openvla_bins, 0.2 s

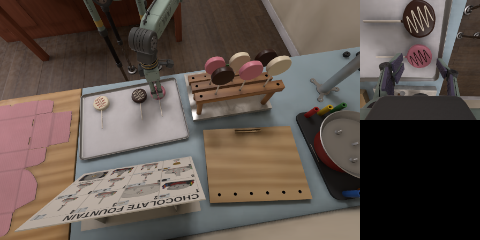R -103 -145 761, 4 39 92, -20 -90 39, 79. Base. Camera 694, -4 -40 -92

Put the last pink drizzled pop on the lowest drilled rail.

128 129 131 128 128 128 167 128 128 128
